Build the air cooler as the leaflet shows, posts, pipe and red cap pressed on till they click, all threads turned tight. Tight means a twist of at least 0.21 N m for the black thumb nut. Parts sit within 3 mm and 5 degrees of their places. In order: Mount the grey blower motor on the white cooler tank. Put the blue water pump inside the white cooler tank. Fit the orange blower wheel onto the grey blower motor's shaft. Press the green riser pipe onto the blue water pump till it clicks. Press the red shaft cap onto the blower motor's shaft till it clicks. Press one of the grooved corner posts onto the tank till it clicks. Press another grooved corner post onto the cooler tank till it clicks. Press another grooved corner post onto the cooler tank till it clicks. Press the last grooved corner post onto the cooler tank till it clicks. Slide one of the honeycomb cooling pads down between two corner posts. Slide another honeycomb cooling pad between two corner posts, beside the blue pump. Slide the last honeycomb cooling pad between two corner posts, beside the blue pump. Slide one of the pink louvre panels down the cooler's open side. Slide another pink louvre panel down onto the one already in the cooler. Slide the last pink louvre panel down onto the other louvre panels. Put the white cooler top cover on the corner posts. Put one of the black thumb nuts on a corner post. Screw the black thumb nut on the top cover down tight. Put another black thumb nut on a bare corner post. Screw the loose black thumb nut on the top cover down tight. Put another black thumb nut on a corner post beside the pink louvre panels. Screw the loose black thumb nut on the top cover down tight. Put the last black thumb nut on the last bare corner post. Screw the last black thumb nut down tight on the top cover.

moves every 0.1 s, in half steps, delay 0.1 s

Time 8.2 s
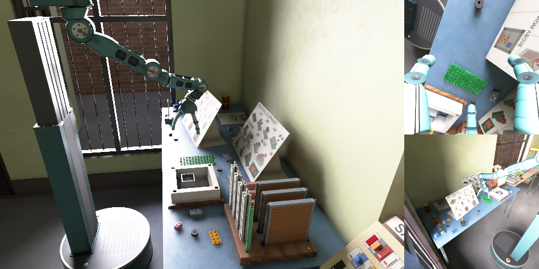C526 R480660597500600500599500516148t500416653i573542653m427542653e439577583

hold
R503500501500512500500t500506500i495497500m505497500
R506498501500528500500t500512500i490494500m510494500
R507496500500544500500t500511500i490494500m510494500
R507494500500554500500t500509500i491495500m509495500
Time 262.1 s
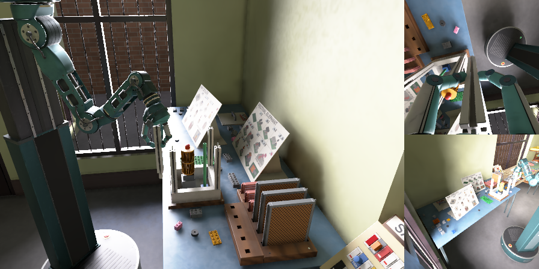C526 R458625486500600500418500558020t500481651i518510651m486508651e390606498

R492532601t501522488i472478476m521490487
R504532600501496502500t501522488i472478476m520491487
R514530598t501522488i472478476m520491487
R523528597503498501500t501522488i472478476m520491487
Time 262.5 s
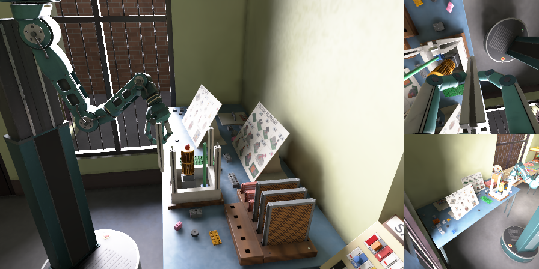C526 R458631506499600501417499556020t500481651i518510651m486508651e388607504

R529526596503498501500t501522487i472478476m520491487
R530524593t501522487i472478476m520491487
R527522581502498499500t501522488i472478477m520491488
R520526556502498499500t501522488i472478477m520491488
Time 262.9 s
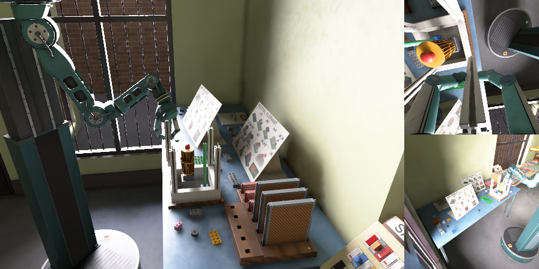C526 R464637525499600501417499555020t500481651i518510651m486508651e393604511

R511526531t501522488i472478477m520491488
R503516512t501522488i472478476m520491488
Rt501522488i472477476m520491488
Rt501522488i472477476m520491488
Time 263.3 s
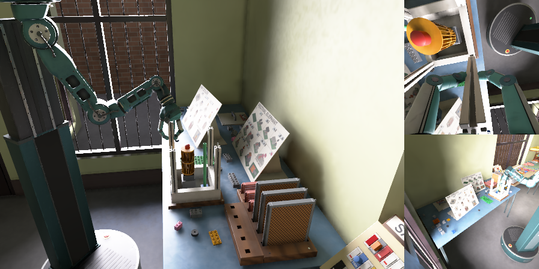C526 R465640530499600502416498555020t500481651i518510651m486508651e394604513

Rt501522488i472477477m520491488
Rt501522488i472477477m520492488
Rt502522488i472477476m519492488
Rt502522488i472477476m519492488
Rt502522488i472477476m519492488
Rt502522487i472477476m519492488
Rt502522488i472477477m519492489
R500500500500498500500t502522488i472477477m519492489
R501502502500494500500t502522488i472477476m519492489
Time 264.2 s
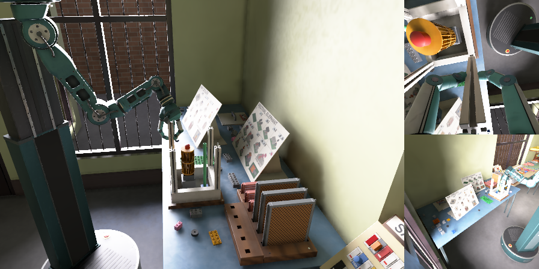C526 R465640529499600502416498555020t500481651i518510651m486508651e393604513

R501506502500492500500t502522488i472477476m519492489
R501514502t502522488i472477476m519492489
R501516502500498500500t502522488i472477476m519492489
R500512500t502522488i472477476m519492489
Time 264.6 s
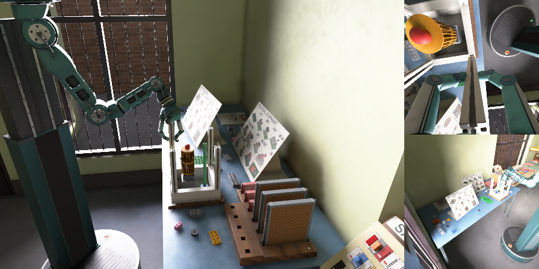C526 R465642530499600502414498551020t500481651i518510651m486508651e393604512

R498508501t502522488i472477476m519493489
R500508500t502522488i472477476m518493489
R500508500t502522488i472477476m518493489
R500508500t502522488i473477476m518493489
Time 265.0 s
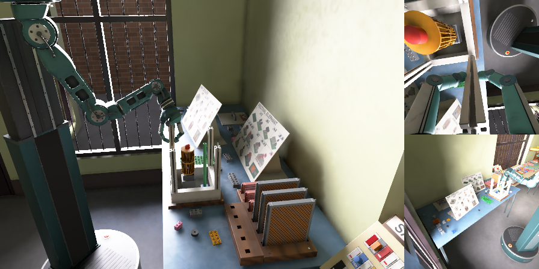C526 R465644530499600502414498551020t500481651i518510651m486508651e392604512

R500508500t502522488i473477476m518493489
Rt502522488i473477476m518493490
Rt502522488i472476476m518493490
Rt502522488i472476476m518493490
